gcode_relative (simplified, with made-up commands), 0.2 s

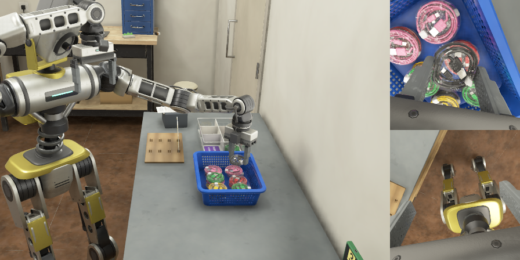R 278 22 419, 0 0 -100, 0 -100 0, 110. L 518 448 107, 0 0 -100, 100 8 0, 52. Base. Camera 1290 -627 805, -62 67 -41, 72 69 4

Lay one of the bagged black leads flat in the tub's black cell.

T2 G91 G1 X-33.6 Y32.9 Z2.4 A0.0 B0.0 C0.0 S52.1
